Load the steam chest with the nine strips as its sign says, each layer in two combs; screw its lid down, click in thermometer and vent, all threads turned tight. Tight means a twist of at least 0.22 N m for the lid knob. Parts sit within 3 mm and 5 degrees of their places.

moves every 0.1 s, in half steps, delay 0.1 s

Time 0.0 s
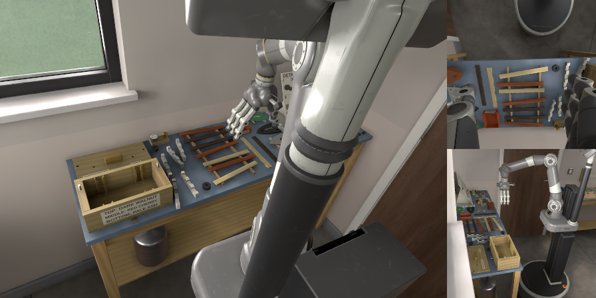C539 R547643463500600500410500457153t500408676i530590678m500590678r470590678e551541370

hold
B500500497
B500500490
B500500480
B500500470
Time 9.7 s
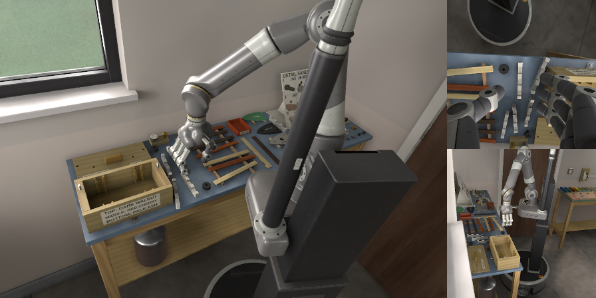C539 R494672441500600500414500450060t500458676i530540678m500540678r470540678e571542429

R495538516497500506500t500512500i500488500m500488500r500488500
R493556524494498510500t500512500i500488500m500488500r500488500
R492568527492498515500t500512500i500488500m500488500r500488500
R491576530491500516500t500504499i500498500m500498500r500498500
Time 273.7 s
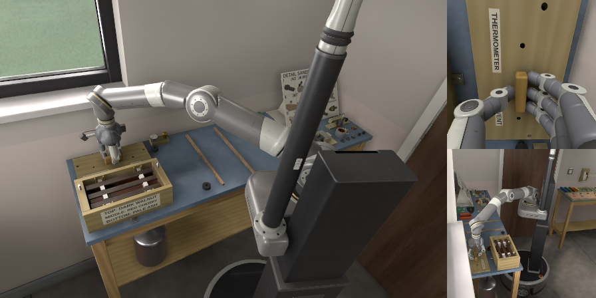C539 R408705475498600504450496586018t500477676i530518679m500518678r470518678e501613443

Rt500508497i500493498m500494498r500496498
Rt500517493i500489497m500489497r500492496
Rt500524490i500485496m500486496r500488496
R500496500i500487496m500488496r500489496
R500488500
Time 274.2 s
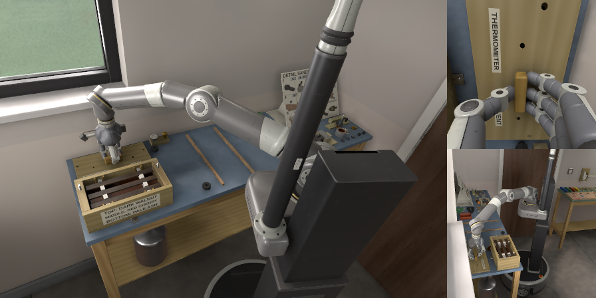C539 R408705475498600504450496586015t500478675i530516678m500516677r470516678e501613443

R500478500
R503466501
R503460501
R500456500
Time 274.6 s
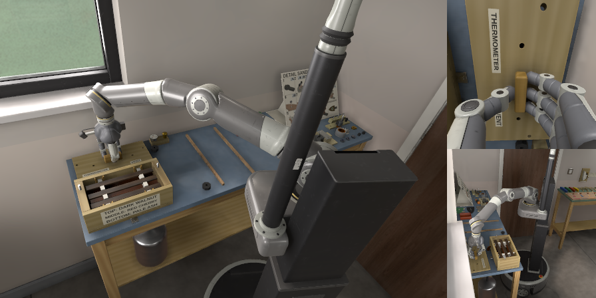C539 R408701475498600504450496586015t500479675i530516678m500516678r470516678e502610443

R500466500
R502482499
hold
hold
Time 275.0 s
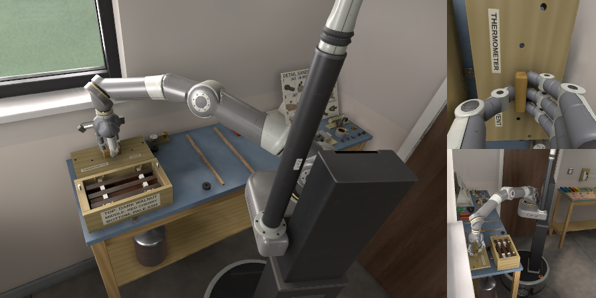C539 R408695475498600504450496586015t500479675i530516678m500516678r470516678e502608443

R500474500
R502446499
R506418490
R514408476e524438494
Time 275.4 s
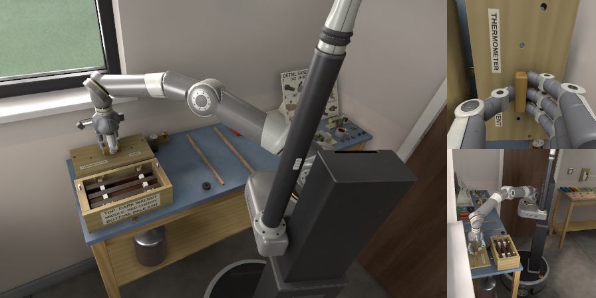C539 R408690475498600504450496586015t500479675i530516678m500516678r470516678e502606442

R526412452
R539430429500500500500
R546458409
R552482402500500500500
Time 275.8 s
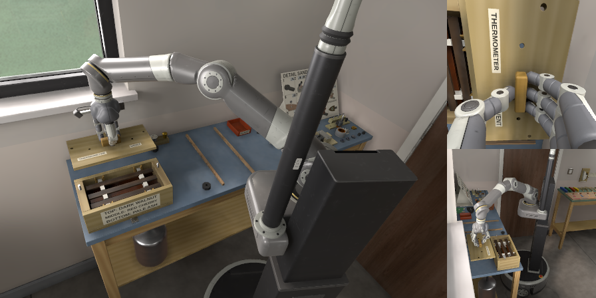C539 R415671463497600504450495586015t500479675i530516678m500516678r470516678e513582438

R553500401
R552504402500500500500
R550506403
R548506408
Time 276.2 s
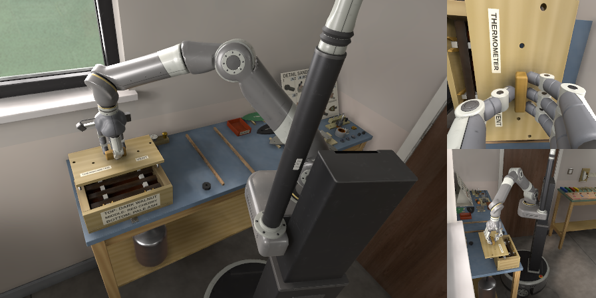C539 R424672444497600505450494586015t500479675i530516678m500516678r470516678e520570432

R542506425500500500500
R531502447
R514500472
R504498491
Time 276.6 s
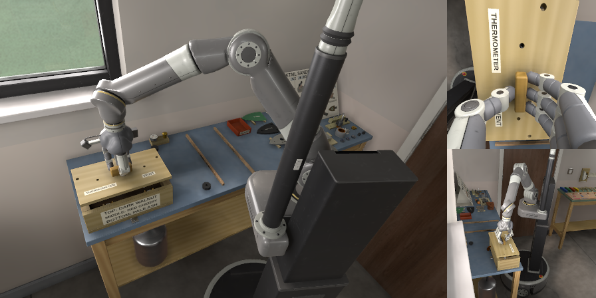C539 R433673427496600505450493586015t500479675i530516678m500516678r470516678e525562425

Rt500521491i500487495
hold
hold
hold
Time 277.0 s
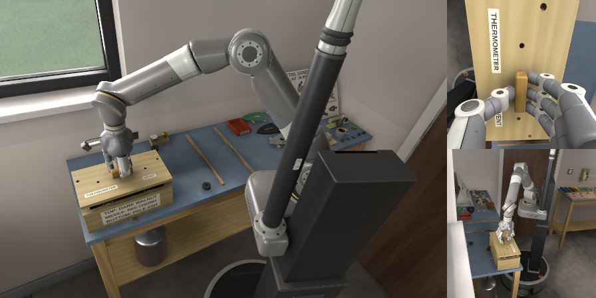C539 R434673426497600505450494586015t500479675i530516678m500516678r470516678e525562425

R501506502
R501512502
R500516500
R500514500
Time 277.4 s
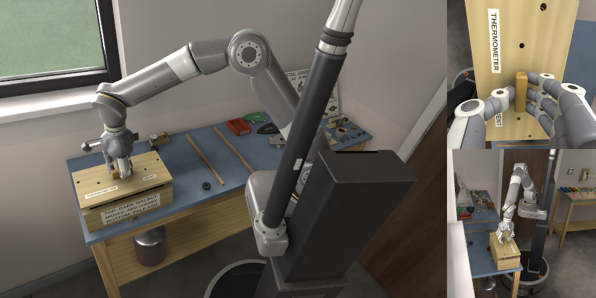C539 R434675426497600505450494586015t500479675i530516678m500516678r470516678e525563425

R502508499
hold
hold
hold
